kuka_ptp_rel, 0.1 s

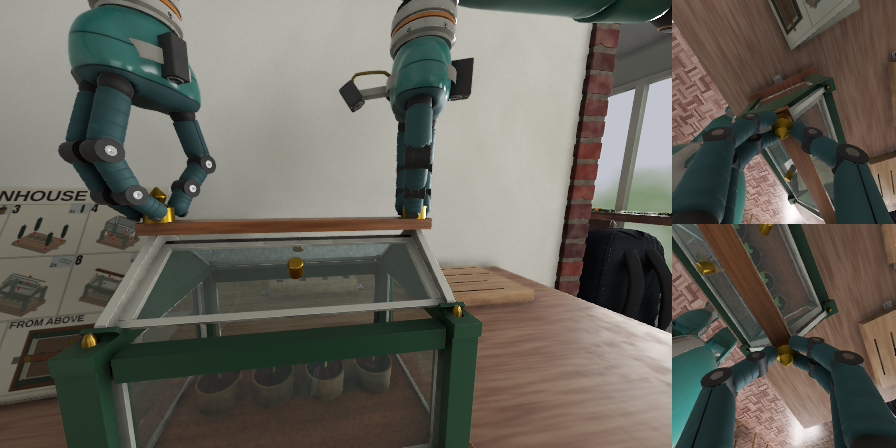R joints 110 93 -82 129 115 -89 114, 321 -272 237, 0 1 -100, 57 -82 -1, 12, tips 0 -15 144, 12 13 146, -12 16 146. L joints 113 27 -75 76 -73 94 17, 449 -57 238, 0 0 -100, 55 -84 0, 12, tips 0 15 144, 12 -15 146, -12 -13 145. Torso joints 482. Base. Head -38 8. Camera 181 -57 248, 78 -61 -14, -61 -79 0

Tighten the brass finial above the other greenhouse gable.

R: PTP_REL {A1 -0.02, A2 0.08, A3 0.04, A4 -0.11, A5 0.21, A6 0.11, A7 0.54}
R: GRIP(0.2)
L: PTP_REL {A1 -0.10, A2 0.02, A3 0.07, A4 0.03, A5 -0.06, A6 0.02, A7 -0.85}
L: GRIP(0.0)
